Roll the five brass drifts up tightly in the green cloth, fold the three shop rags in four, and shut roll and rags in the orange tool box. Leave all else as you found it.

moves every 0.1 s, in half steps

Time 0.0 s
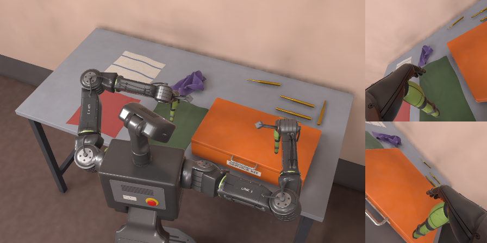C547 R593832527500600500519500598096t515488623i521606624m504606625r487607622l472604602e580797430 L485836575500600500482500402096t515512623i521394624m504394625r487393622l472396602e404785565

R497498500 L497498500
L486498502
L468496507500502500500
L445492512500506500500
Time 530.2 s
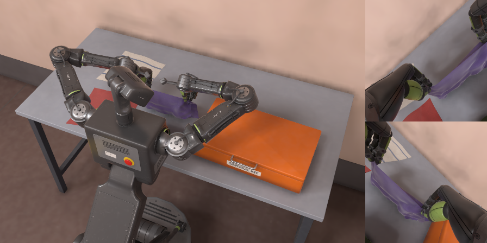C547 R498854611496600500520501598000t514539625i517552626m504550626r487547622l472549609e557789543 L450853632504600497448500415000t514458624i524448626m504455623r487453622l472451609e358798619

R514532532497500500500e497516518 L514532532497500500500e515510510
R514532532497500500500e496514517 L514532532
R514532532 L514530532497500500500
R514532532499500502500 L514534532
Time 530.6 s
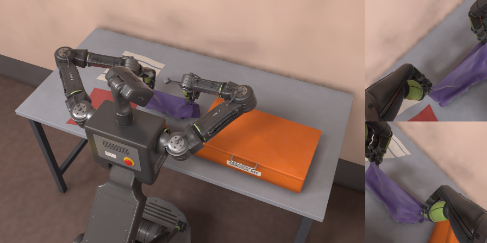C547 R501861618495600497519504598000t514539625i517552626m504550626r487547622l472549609e556792547 L453861640504600495448497415000t514458624i524448626m504455623r487453622l472451609e361800621

R514532532497500500500 L514534532497500500500
R514534532496500502500 L513534531
R515534530 L514532529497500500500
R514534529499500502500 L514534529496500502500
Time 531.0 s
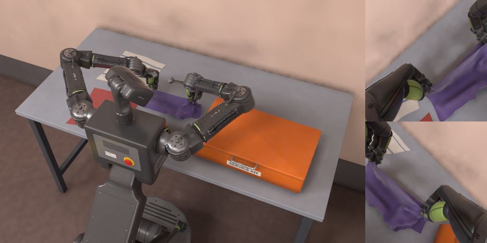C547 R504868624494600495519506598000t514539625i517552626m504550626r487547622l472549609e555798551 L456867646503600493448495415000t514458624i524448626m504455623r487453622l472451609e365804624

R513534531497500500500 L513534531e525510510
R514532532496500502500 L514532532497500500500
R514532532496500502500 L514532532496500502500
R514534532496500502500e488518521 L514534529496498502500
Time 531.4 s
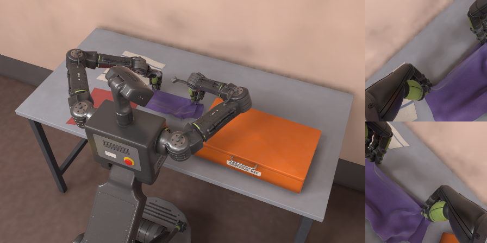C547 R507876632493599492519510598000t514539625i517552626m504551626r487547622l472549609e553803556 L459875653501599489448492415000t514458624i524448626m504455623r487453622l472451609e371807626

R514532532496500502500 L514532532496498502500
R514528532496500502500 L513528534496500502500
R513522531 L515522530
R513516526 L513516526500500500500
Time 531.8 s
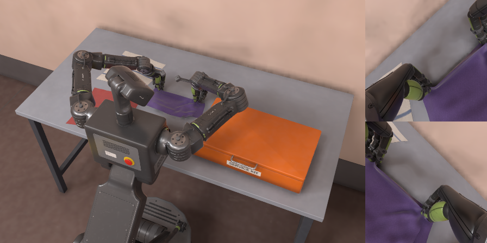C547 R510883640491599488519513597000t514539625i517552626m504551626r487547622l472549609e550807560 L462883661500599486448488415000t514458624i524448626m504455623r487453622l472451609e377811628

R509510521500500500500 L509510521
R507506515 L507506515
hold
L500500500
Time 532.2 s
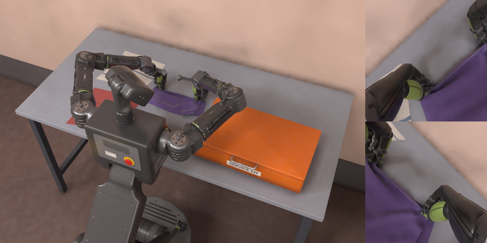C547 R512885642491599488519514597000t514539625i517552626m504551626r487547622l472549609e549809562 L463884664500599486448488415000t514458624i524448626m504455623r487453622l472451609e380813628

hold
L498498499
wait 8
Rt504524490i503488495m500495497r500502500l499503500 Lt503480491i496514494m501500500r500497500l500497501
Rt502507496i503500498m499507499r500508500l497511501 Lt502497497i497500498m499489502r500492500l498488501
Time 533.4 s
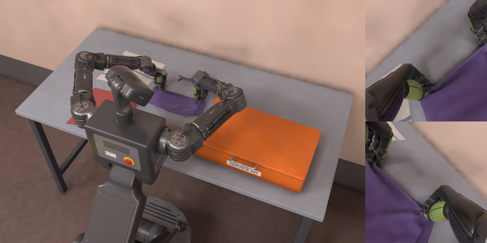C547 R512885642491599488519513597000t515539625i519552626m504550625r487548621l472550609e549809562 L463884664500599486449488415000t513458623i522447626m504453623r487452622l472450610e380813628

Rt501488499i503512500m499520501r500519501l499521501 Lt501516501i499485500m499479503r500481501l499480501
Rt500482500i501517501m500518501r500520501l501521500 Lt502522501i500482500m499475503r500480500l500480500
Rt500480501i501519500m500515500r501512500 Lt502523502i500481499m501480501r501486500l501488499
Rt500489500i501511499r500509499l502507499 Lt500511501i499491499m501491500r500491499l501493499
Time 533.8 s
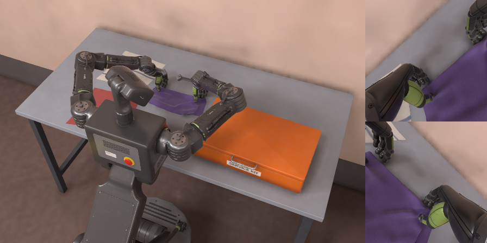C547 R512885642491599488519513597033t515522624i521571626m504570625r488568622l472573610e549809562 L463884664500599486449488415036t515479624i521428626m504428626r488431622l472429610e380813628

Rt500497500i500504499 Lt500503500i500498499l501496499
Li500501500
hold
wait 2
R498480499 L500480497
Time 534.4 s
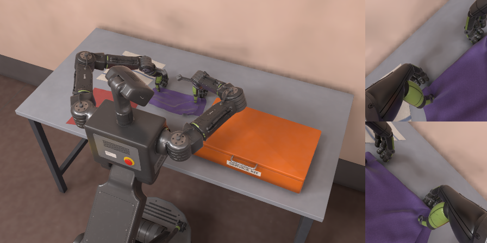C547 R512885642491599488519513597036t515521624i521573625m504572625r487573621l473575610e549809562 L463884664500599486449488415037t515479624i521428625m504427626r487428621l472426609e380813628

R498464499 L500464497
R500458497503494500500 L501458498501508498500
R500464497503486500500e504484491 L501464498500516497500e496484499
R500474497503476500500e507490490 L500472500500524497500
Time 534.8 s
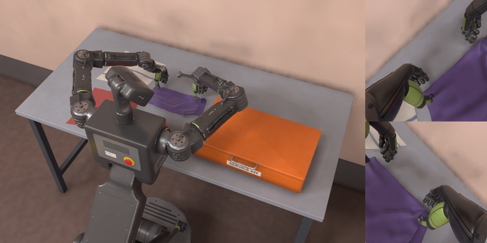C547 R512877642492599489514512598036t515521624i521573625m504572625r487573621l473575610e550805560 L463877664500599486444489418037t515479624i521428625m504427626r487428621l472425609e378809628

R498482496503470500500e510502490 L501482498500532497500
R496488492506466499500e513504485 L500486497499536494500
R495490489506466499500 L500488497499536494500
R494488488506466499500 L501488496499536494500
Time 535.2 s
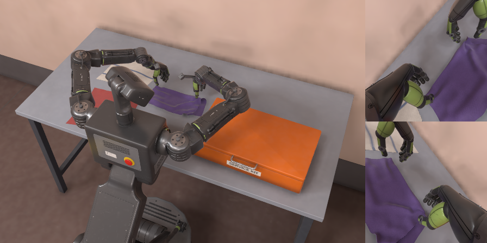C547 R511875642495599490493509599036t515521624i521573625m504572625r487573621l473575610e552805558 L463874664500599486427490433037t515479624i521428625m504427626r487428621l472425609e375811627

R494488488504466501500 L501490496501534496500
R493492485504466501500 L500492497500536497500
R493492483506466499500 L502492497498536496500
R491492481504466498500 L503492495499536494500
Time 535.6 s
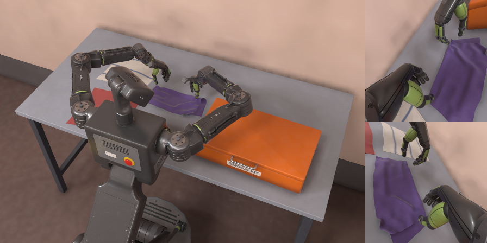C547 R510873639498600494465505594036t515521624i521573625m504572625r487573621l473575610e555808555 L464872664499599485410492457037t515479624i521428625m504427626r487428621l472425609e375815627

R489492480504466498500 L502492494501536496500
R489492478504464501500 L501492496501536496500e517512504
R487494476504464501500 L501494496501536496500
R486496475506466499500 L502494494498536496500
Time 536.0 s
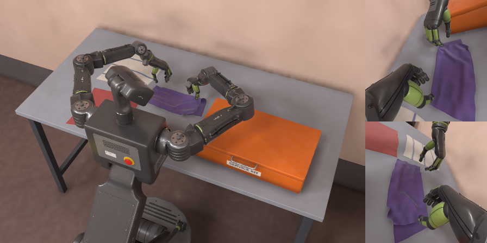C547 R507871635500600497442503581036t515521624i521573625m504572625r487573621l473575610e557811552 L464871663498599486402496483037t515479624i521428625m504427626r487428621l472425609e378818628

R485496472504466498500 L502498494498536496500
R486494471504466498500 L502496494501536496500
R485496470504466501500 L502496494501536496500
R484498467504466501500 L503496492500536497500
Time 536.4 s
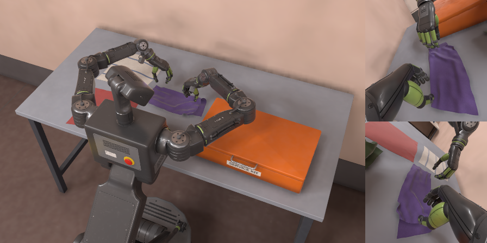C547 R504871629501600501423501564036t515521624i521573625m504572625r487573621l473575610e559814550 L465871662498599486401499510037t515479624i521428625m504427626r487428621l472425609e383821629

R483496468506466499500e502508497 L503496492500534497500
R484496471504470498500e500502500 L503496492500530497500
R487498474503476500500 L502498494500526497500
R491498479502482501500 L501498496500520497500
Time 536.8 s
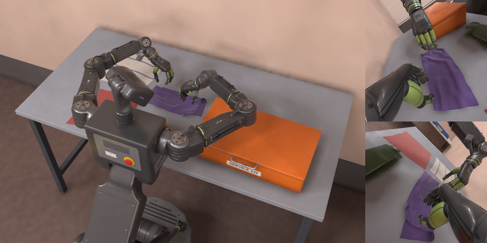C547 R501871623502600504411500545036t515521624i521573625m504572625r487573621l473575610e560815549 L465870661497599486406501533037t515479624i521428625m504427626r487428621l472425609e390823629

R492498484500486500500 L501498496500514497500
R494498491500492500500 L500498497500508500500
hold
hold
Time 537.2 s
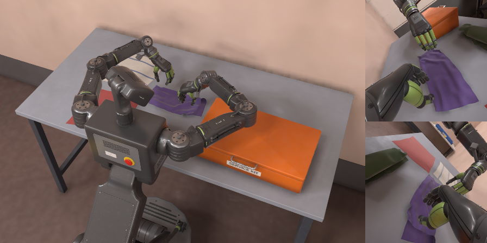C547 R500871621501600505408499539036t515521624i521573625m504572625r487573621l473575610e560816548 L466870661496599486408502539037t515479624i521428625m504427626r487428621l472425609e393823629

hold
R492498501 L506498495e506492499
R484500506 L517498493
R475500512 L528500488
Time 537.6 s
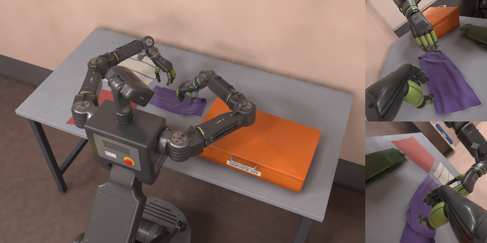C547 R498871623501600505408499539036t515521624i521573625m504572625r487573621l473575610e559816550 L468870660496599486408502539037t515479624i521428625m504427626r487428621l472425609e394822629

R469502513 L534502487
R468506514 L532506486
R468508514 L532506486
R471508514 L530508485
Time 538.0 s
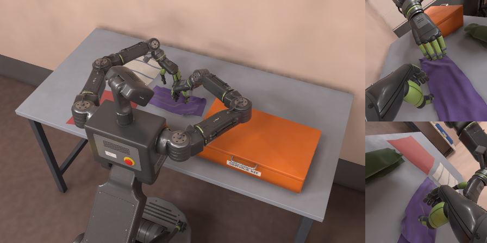C547 R491873626501600505408499539036t515521624i521573625m504572625r487573621l473575610e556817555 L475872658496599486408502539037t515479624i521428625m504427626r487428621l472425609e399823629

R472510512e483500525 L530510485
R473514510 L526514487
R476514510 L525514488
R476516510 L524516487
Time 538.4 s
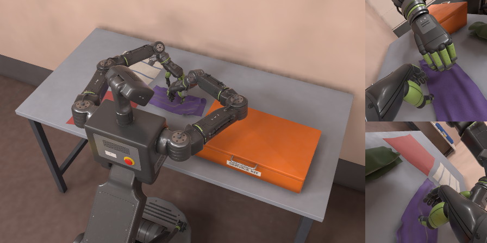C547 R486876629501600505408499539036t515521624i521573625m504572625r487573621l473575610e552818559 L482875655496599486408502539037t515479624i521428625m504427626r487428621l472425609e404825628

R476514510 L524514487
R477516508 L520516489
R480518508 L518518488
R483522507 L518522488
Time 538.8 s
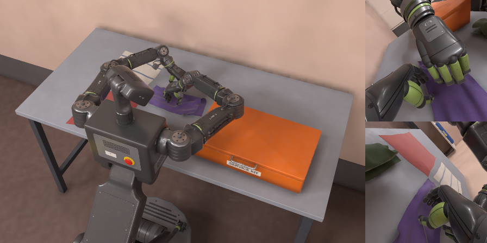C547 R481880631501600505408499539036t515521624i521573625m504572625r487573621l473575610e549820563 L486880653496599486408502539037t515479624i521428625m504427626r487428621l472425609e408827627

R483526507 L515524489
R488524504 L509524491
R494520501 L503522495
R497516498 L500516497
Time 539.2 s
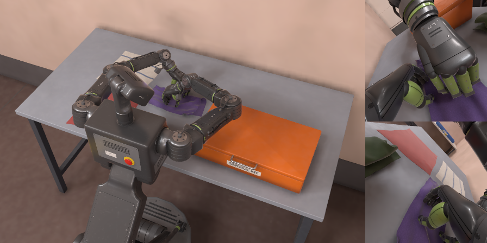C547 R479886632501600505408499539036t515521624i521573625m504572625r487573621l473575610e546823565 L488885652496599486408502539037t515479624i521428625m504427626r487428621l472425609e410830626

R500512497 L500510497
Re499496502
Lt500499500
hold
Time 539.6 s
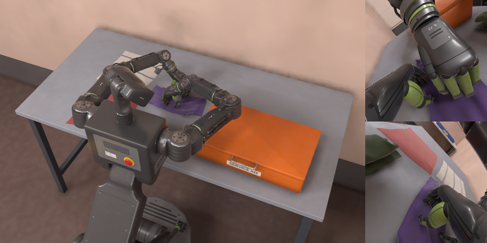C547 R479886632501600505408499539036t515522624i521573625m504572625r487573621l473575610e546823565 L488886652497599486408502539036t515479624i521428625m504428625r487428621l472425609e411831626

hold
Rt500505500i500496500m500495500r500495500l500496500 Lt500495500i500505500m500505500r500505500l500505500
hold
Rt500505500i500496500m500495500r500495500 Li500505500l500505500
Rt500505500i500496500m500495500r500495500l500495500 Lt500496500i500505500m500504500r500505500l500505500
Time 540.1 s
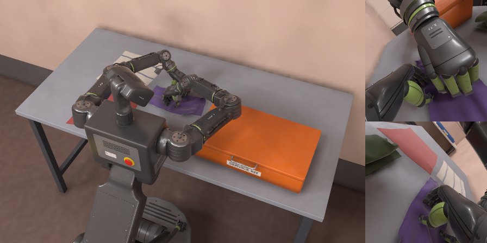C547 R479886632501600505408499539028t515525624i521569625m504568625r487568621l473571610e546823565 L488886652497599486408502539028t516475624i521432625m504432625r487432621l472430609e411831626

Ri500496500m500495500r500495500 Lt499496500i500505500m500504501l500505500
Rt500505500i500495500m500495500r500495500l500495500 Lt499496500i500505500r500505500l500505500
Rt500505500i500495500m500495500r500495500l500494500 Lt499495500i500505500m500504501r500505500l500505500
Rt500505500i500495500m500495500r500495500l500494500 Lt500495500i500505500m500504500r500505500l500505500
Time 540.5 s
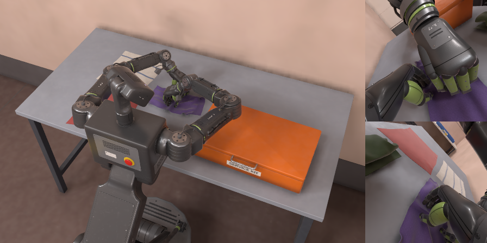C547 R479886632501600505408499539020t515529625i521565625m504562625r487562621l472565610e546823565 L488885652497599486408502539019t515472624i521438625m504437625r487438621l472436609e411831626

Rt500506500i500495500m500495500r500495500l500494500 Lt500495500i500505500m500505500r500505500l500505500
Rt500506500i500494500m500495500r500495500l500494500 Lt500495500i500506500m500504500r500505500l500505500
Rt501507500i500494500m500495500r500495500l500494500 Lt500495500i500506500m500504501r500505500l500505500
R500504497t501507500i500494500m500494500r500495500l500494500 Lt500494500i500506500m500504501r500505500l501505500
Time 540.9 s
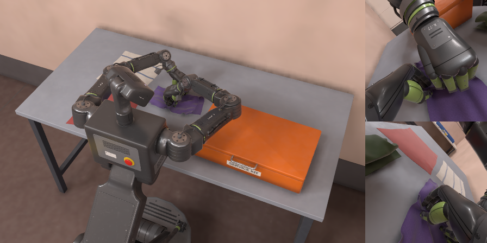C547 R479886632501600505408499539009t514533625i521559626m504556626r487556622l472557610e546823565 L488885652497599486408502539008t516467625i521444626m504443625r487444622l472443609e411831626

Rt501508499i500493499m500494499r500495500l500494499 Lt499494499i500507499m500504500r500505500l501505500
Rt501508499i500493499m500494499r500495500l500494499 Lt499494499i500507498m500504500r500505500l500505500
Rt501509499i500493499m500494500r500495500 Lt499493499i500506498m500505500r500505500l500505500
Rt501505499 L496506499t499498499i499504499m499500500r500504500
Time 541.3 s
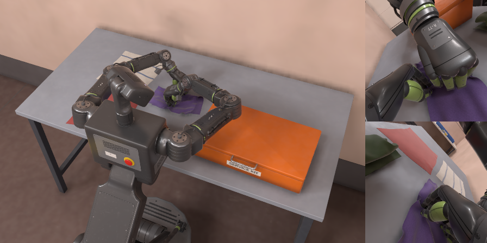C547 R479886632501600505408499539000t514538626i521554626m503550626r487549622l472550609e546823565 L489885652497599486408502539002t516464625i522449626m504446625r487450622l472449609e411831626

Rt501503499i500493498 Lt500488496i499507498m500502499
Rt501514495i500492497m501496497 Lt501478491i498513495m500505497
Rt503524491i499488495m501494496 Lt502471488i498516493m501507497
Rt504532486i498485493m501492495
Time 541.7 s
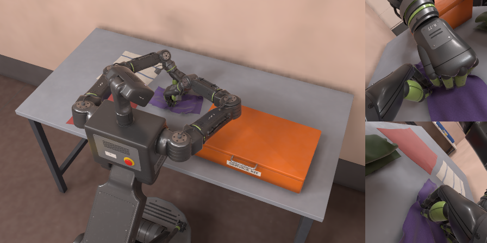C547 R479886632501600505408499539000t515538625i522552626m503549626r487548622l472549609e546823565 L488885652497599486408502539000t516464625i521450626m504446625r487453622l472451609e411831626

hold
hold
Lt502473488
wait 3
Rm503492496
hold
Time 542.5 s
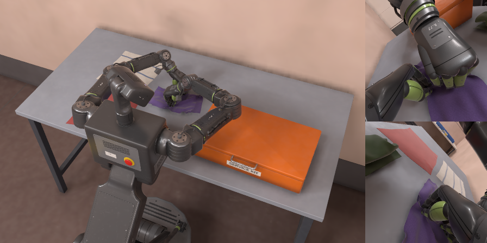C547 R479886632501600505408499539000t513540625i519552626m502549626r487548622l472549609e546823565 L488886652497599486408502539000t516462625i523449626m505447625r487453622l472451609e411831626

hold
Rt504529487
hold
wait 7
R500496497 L497498498e502494501
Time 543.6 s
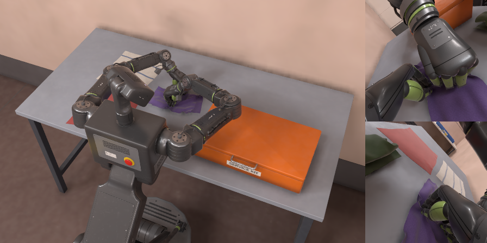C547 R479886632501600505408499539000t514540625i519552626m504549626r487548622l472549609e546823565 L488886652496599486408502539000t516462625i523449626m505447625r487453622l472451609e411831626

R500488497 L497490498e499490502
R500478497 L498480499e497488500
R498470496 L500470497e499484502
R498466496 L498464496
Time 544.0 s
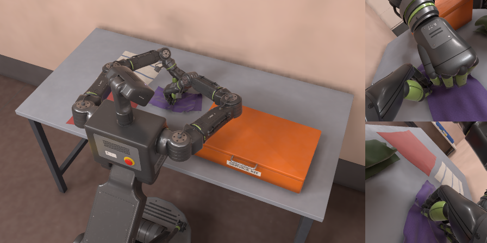C547 R479882632501600505408499539000t514540625i519552626m504549626r487548622l472549609e547821565 L488881652496599486408502539000t516462625i523449626m505448624r487453622l472451609e410828626

R500466497 L497466498
R500466500 L498466499
R498466499 L500468497
R500470497 L500470497
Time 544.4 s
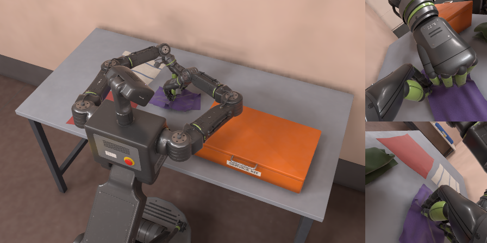C547 R479876632501600505408499539000t514540625i519552626m504549626r487548622l472549609e547817565 L488875652496599486408502539000t516462625i523449626m505448624r487453622l472451609e409825627

R500476497 L498474499
R498482499 L498480499
R498486499 L498486499
hold
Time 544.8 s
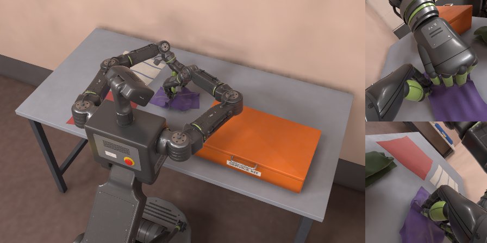C547 R479872632501600505408499539000t514540625i519552626m504549626r487548622l472549609e547816564 L488871652496599486408502539000t516462625i523449626m505448624r487453622l472451609e409823627

L500496497
R500498497
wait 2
R501488498 L500488497
R501476498 L500474497
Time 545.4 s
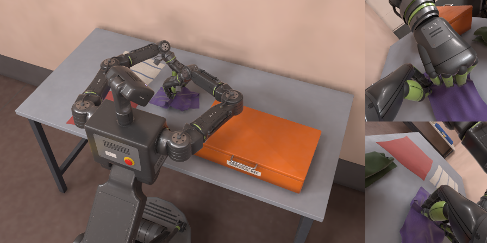C547 R479871632501600505408499539000t514540625i519552626m504549626r487548622l472549609e547815564 L488870652496599486408502539000t516462625i523449626m505448624r487453622l472451609e409822627

R502462497 L502460497
R503454495 L503454495
R506448495e501470496 L507450493
R509450494e502472494 L509450494e513472499
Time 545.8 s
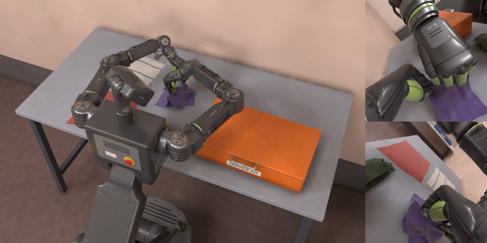C547 R480863632501600505408499539000t514540625i519552626m504549626r487548622l472549609e548810563 L489863652496599486408502539000t516462625i523449626m505448624r487453622l472451609e410818627

R512452494 L510452492e518470495
R512454494 L512452494e519472494
R514458490 L514458490
R517454490 L518456488
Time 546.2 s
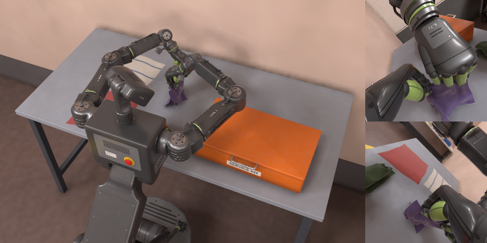C547 R483852631501600505408499539000t514540625i519552626m504549626r487548622l472549609e550806561 L492852650496599486408502539000t516462625i523449626m505448624r487453622l472451609e413812626

R522458486 L520458485
R525460486 L523460484
R525464486 L522464486
R521472488 L522470486
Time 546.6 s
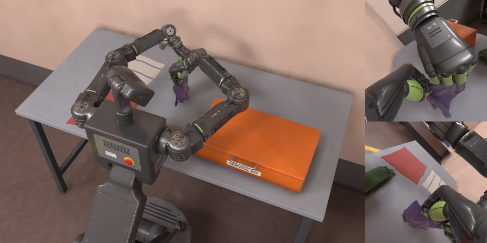C547 R489844628501600505408499539000t514540625i519552626m504549626r487548622l472549609e552803557 L497843648496599486408502539000t516462625i523449626m505448624r487453622l472451609e418808624

R515480489 L517478490
R510484492500500497500 L510484492
R505490496 L505490493
L498496496
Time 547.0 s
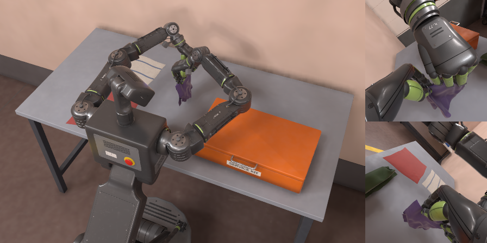C547 R492841627502600505408500539000t514540625i519552626m504549626r487548622l472549609e553802556 L500840646496599486408502539000t516462625i523449626m505448624r487453622l472451609e422806623

hold
hold
hold
hold
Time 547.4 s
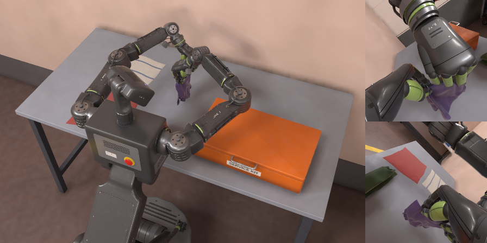C547 R492841627502600505408500539000t514540625i519552626m504549626r487548622l472549609e553802556 L500840646496599486408502539000t516462625i523449626m505448624r487453622l472451609e422806623

R497498498
hold
R497498498 L495498497
hold
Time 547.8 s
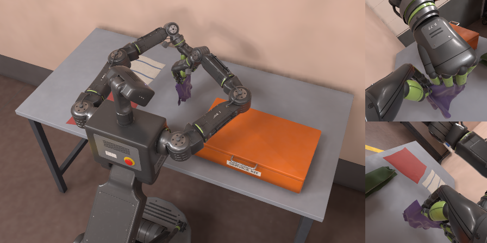C547 R491841627502600505408500539000t514540625i519552626m504549626r487548622l472549609e553802556 L500840646496599486408502539000t516462625i523449626m505448624r487453622l472451609e421806623

hold
L498498499
hold
hold
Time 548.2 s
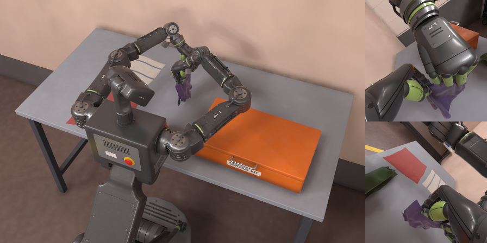C547 R491841626502600505408500539000t514540625i519552626m504549626r487548622l472549609e553802556 L500840646496599486408502539000t516462625i523449626m505448624r487453622l472451609e421806623

hold
hold
hold
hold
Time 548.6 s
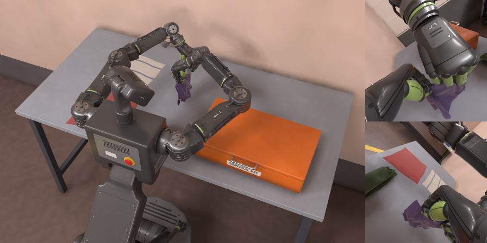C547 R491841626502600505408500539000t514540625i519552626m504549626r487548622l472549609e553802556 L500840646496599486408502539000t516462625i523449626m505448624r487453622l472451609e421806623

hold
R485498504 L483498503
R469500510e482492519 L469498510
R451500517 L453500518
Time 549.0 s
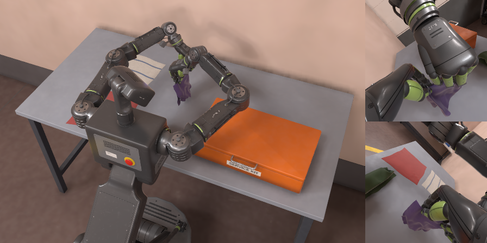C547 R487841628502600505408500539000t514540625i519552626m504549626r487548622l472549609e552801557 L496840648496599486408502539000t516462625i523449626m505448624r487453622l472451609e418807624

R442498523 L441500522e454500514
R437500524 L437500524e454498514
R437500524 L437498524
R437500524502500501500 L437500524
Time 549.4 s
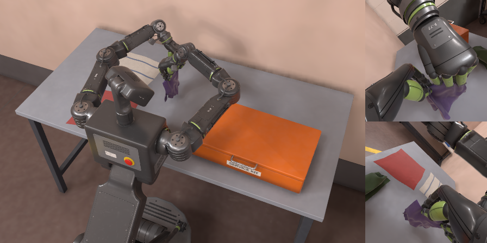C547 R476841633502600505408500539000t514540625i519552626m504549626r487548622l472549609e543800565 L484841653496599486408502539000t516462625i523449626m505448624r487453622l472451609e408807627

R437500524 L438500525
R439500523e451494534 L439500523
R441500522 L441500522
R447500519 L447500519
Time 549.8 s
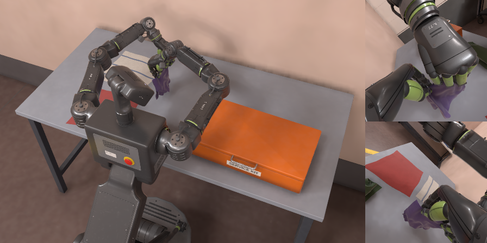C547 R461842639502600505408500539000t514540625i519552626m504549626r487548622l472549609e533799573 L470841659497599486408502539000t516462625i523449626m505448624r487453622l472451609e398808628

R454500517 L454500517
R468498511 L468498511
R479500505 L478498507
R497508498 L496506499
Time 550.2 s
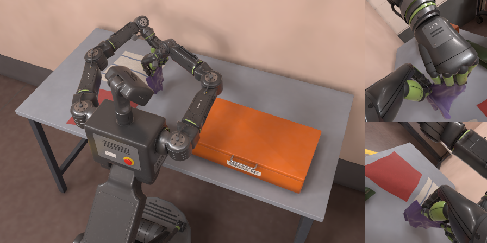C547 R454842642502600505408500539000t514540625i519552626m504550626r487548622l472549609e526799577 L463842662497599486408502539000t516462625i523449626m505448624r487453622l472451609e394809629

R510516492 L511516491
R524526487 L525528486e508508499
R532534483 L532534483
R533538481e533518484 L533536481
